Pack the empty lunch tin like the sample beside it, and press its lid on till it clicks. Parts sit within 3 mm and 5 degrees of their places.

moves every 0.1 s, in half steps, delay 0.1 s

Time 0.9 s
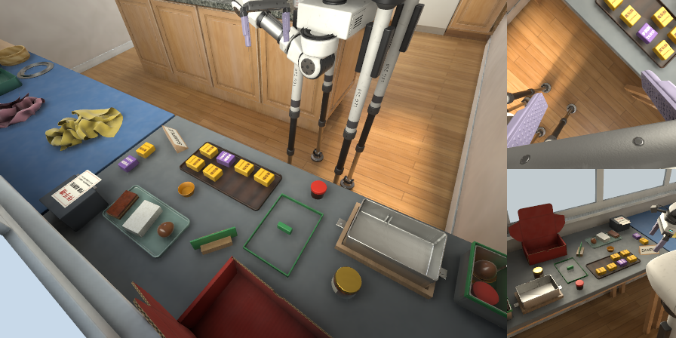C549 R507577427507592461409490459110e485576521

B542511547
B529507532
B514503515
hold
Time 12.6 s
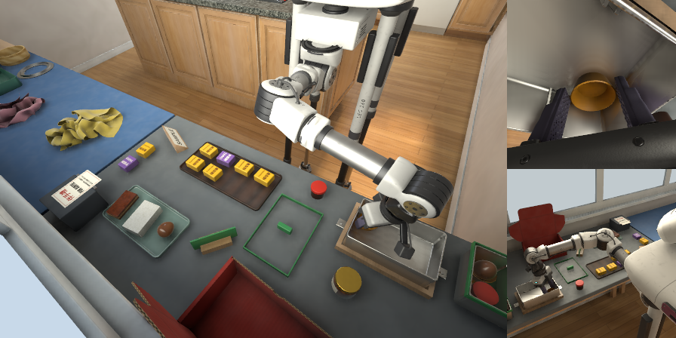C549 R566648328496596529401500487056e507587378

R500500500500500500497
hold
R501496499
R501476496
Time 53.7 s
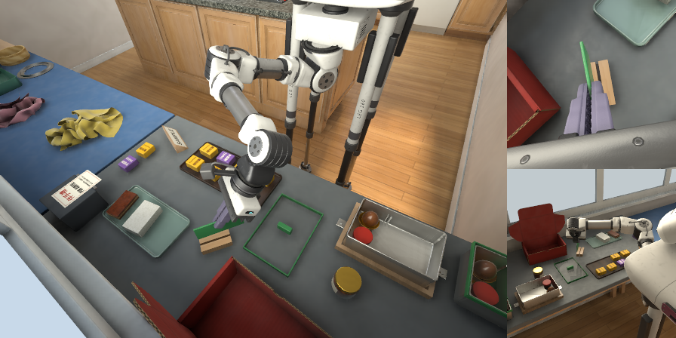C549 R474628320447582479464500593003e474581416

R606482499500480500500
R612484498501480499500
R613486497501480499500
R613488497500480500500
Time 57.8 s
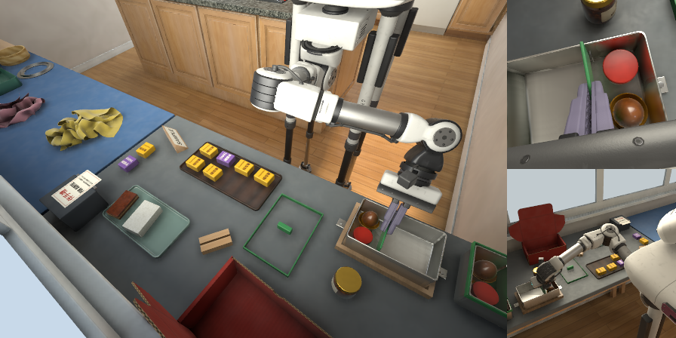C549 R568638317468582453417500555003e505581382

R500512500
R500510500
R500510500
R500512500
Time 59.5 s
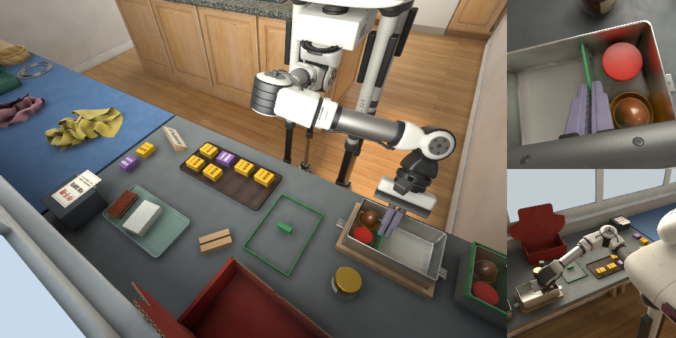C549 R568643317468582452417500555003e505583381

R500500500
hold
hold
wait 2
R502478504
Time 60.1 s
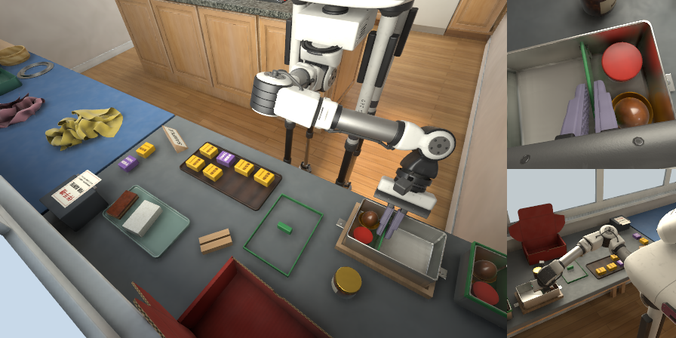C549 R568643317468582452417500555008e505583381

R503454505
R503436508
R499434507500500500540
R485448508500500500540
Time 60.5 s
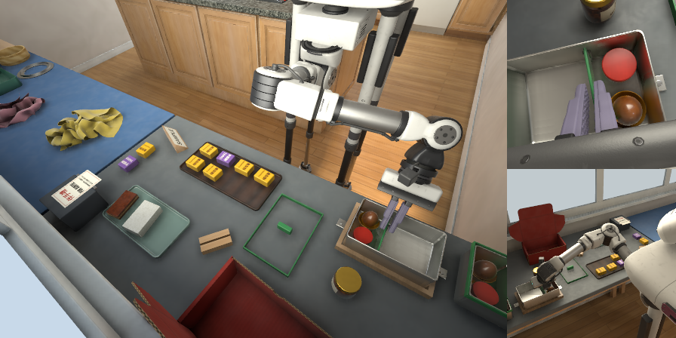C549 R569633318468582452417500555008e505578384

R468468509500498500540e470504519
R454484510500498500540e456524519
R442494510500498500540e445526528
R423496514500498500534e437514546
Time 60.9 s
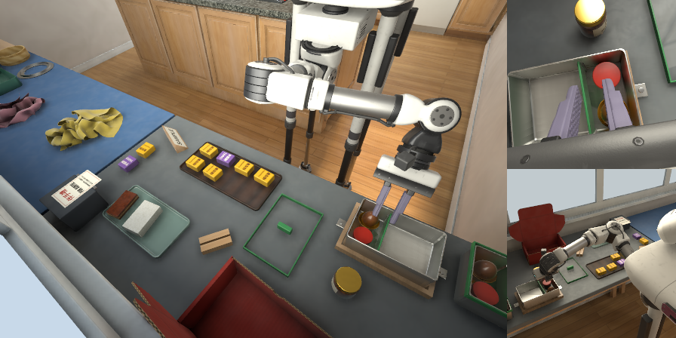C549 R562627320469582452416500554040e497580388

R403496518e427510563
R391496520500498500500
R388496520
R388496520500498500500
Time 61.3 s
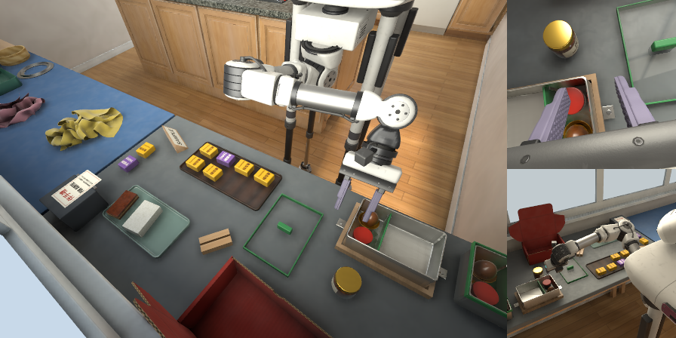C549 R541626324470582451415500553066e481582403

R389498519500496500500
R388500520
R388500520500498500500
R388502520500498500500
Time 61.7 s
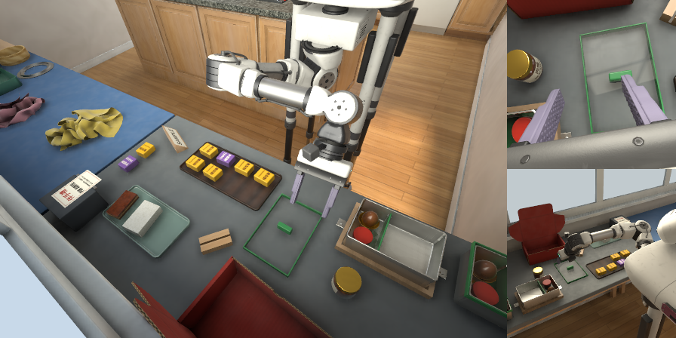C549 R521625327471582450414501551067e472585417

R388504520501498501500
R388504520501496501500
R389504521
R389506521500498500500
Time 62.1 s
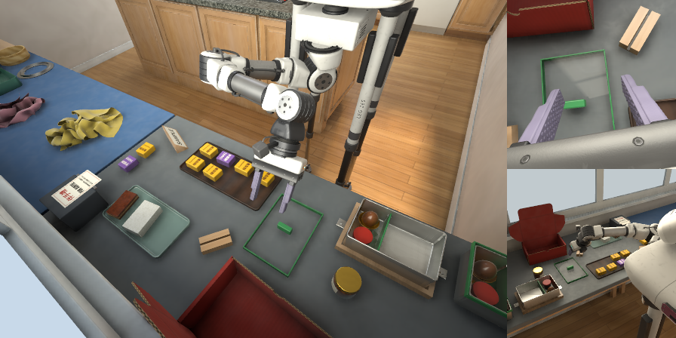C549 R495626331472582450413500549067e463592438

R388506520500498500500
R389508519
R389508519500498500500
R389510521500496500500
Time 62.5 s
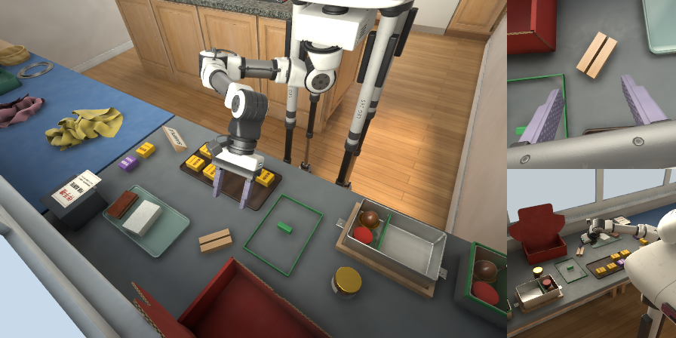C549 R471627335473582450412500548067e460598451

R389510521
R389512521499498501500
R391512520499498501500
R391514520500498500500
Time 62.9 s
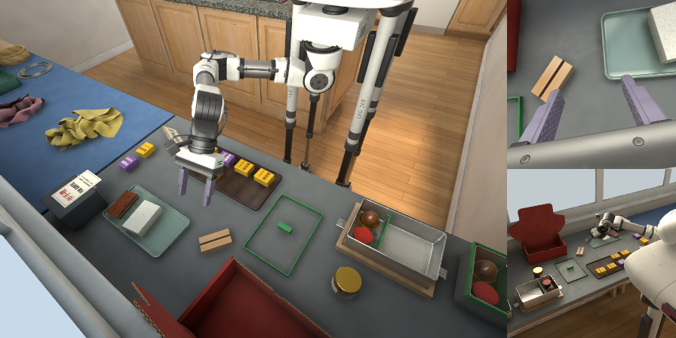C549 R448629339474582448411500546067e460603458

R391514520500498500500
R393514520500496500500
R400514518
R423510514
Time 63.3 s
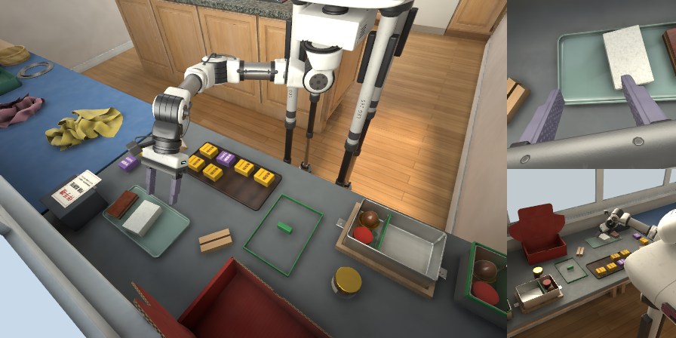C549 R425632343476582448410501543067e459607459

R448508510
R475504504
R492502500
hold
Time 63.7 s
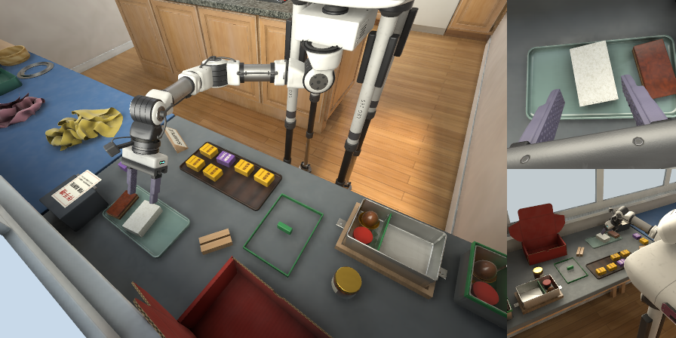C549 R416634345476582448410501543067e459608458

hold
R494512489
R489528477501498501500
R489540471
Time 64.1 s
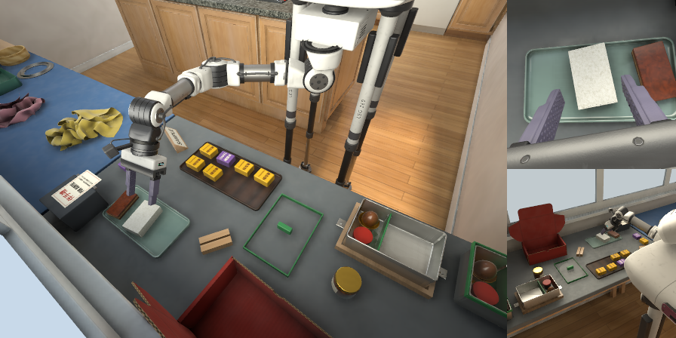C549 R415636342476582448410500543067e459609456

R487540475
R490538481
R492534485
R497528489
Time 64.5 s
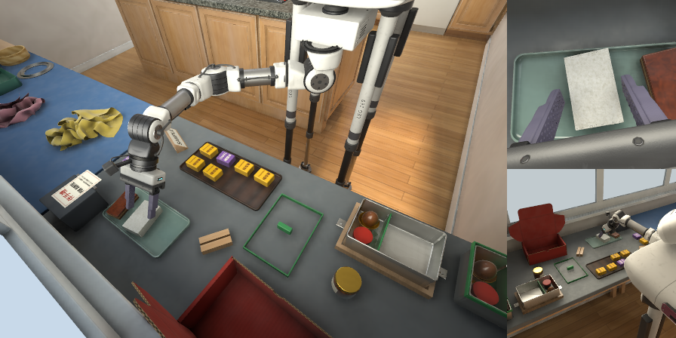C549 R413644338476582448409500542067e459612451

R495522493
R496518496
R497512497
R500506497
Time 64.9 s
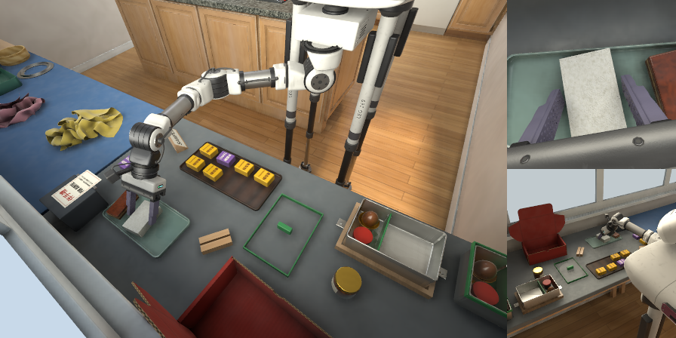C549 R412648337476582448410500543067e459614450

hold
hold
R500500500500500500497
hold
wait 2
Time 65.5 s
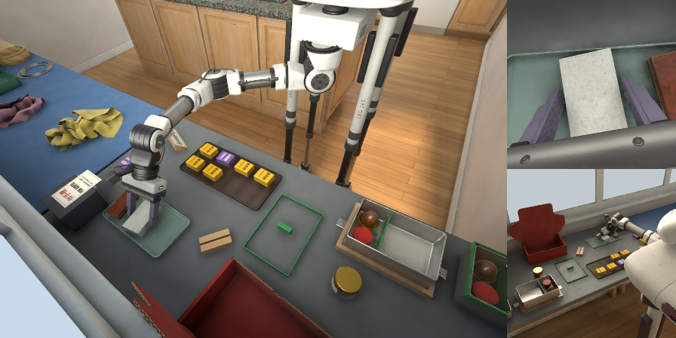C549 R412649336476582448410500543064e459614450

R500500500500500500497
hold
R500500500500500500497
hold
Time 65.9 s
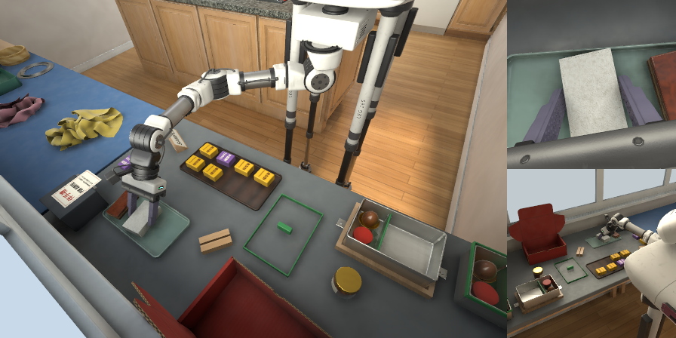C549 R412649337476582448410500543058e459614450

R500500500500500500497
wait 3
R500480500e500496497
R501458501e500486497
R504442498
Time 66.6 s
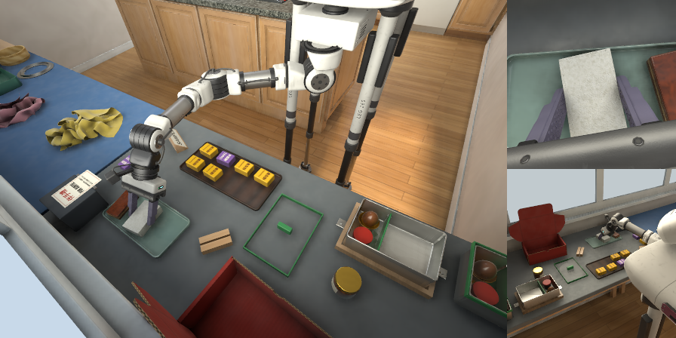C549 R412646337476582448410500543057e459613450

R510440498500498500500
R522456496500494500500
R538474494500490500500
R555484490500486500500
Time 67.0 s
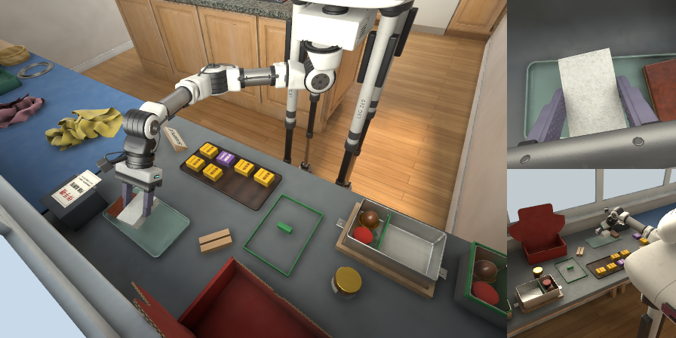C549 R414637336477582448409500541056e459609449

R572486486500482500500
R593486484500478500500
R608486482500474500500
R617486481500472500500
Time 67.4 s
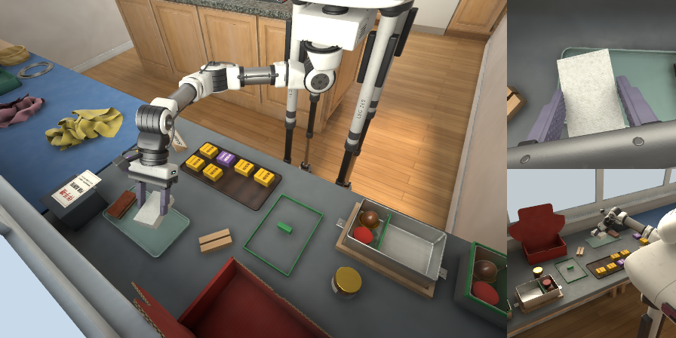C549 R429634334483582445404500529056e459608451

R618486480500470500500
R618486480499470499500
R618488480500470497500
R619490481501470499500
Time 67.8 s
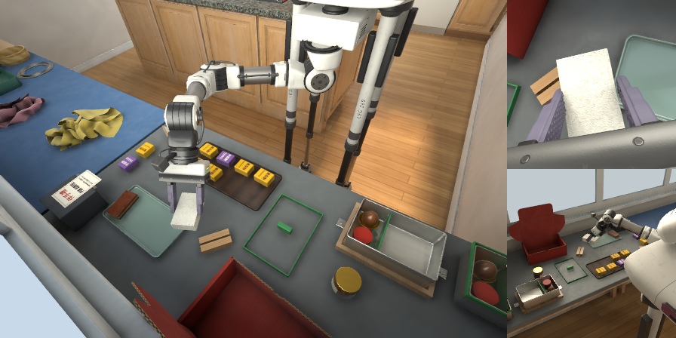C549 R456630329496582442400500506056e459608450

R621490479500470500500
R619492481500470500500
R619492481500470500500
R618492482501470499500
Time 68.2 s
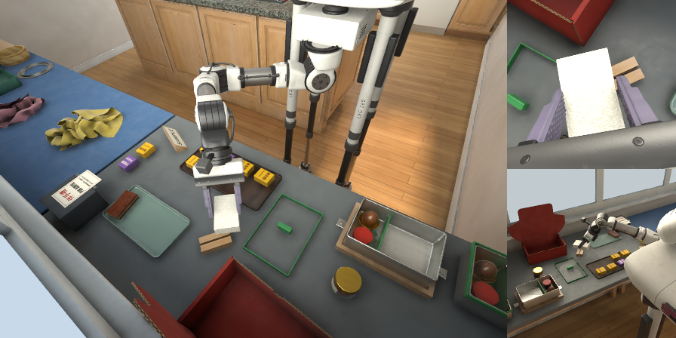C549 R481629326508582443401499485056e460607443

R619492481500470500500e507506450
R619494481499472499500e510502447
R619496481499472499500e513498444
R618496482500470500500e515496441
